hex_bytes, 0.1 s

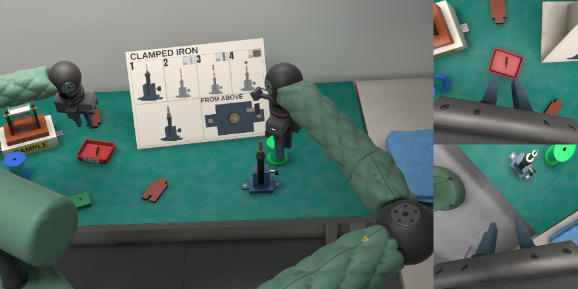R 99 1171 1310, 0 100 0, 49 0 87, 34. L -464 1278 1585, 4 97 25, 99 0 -17, 24. Base. Camera 2228, -4 66 75, 100 6 0

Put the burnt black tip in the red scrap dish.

done
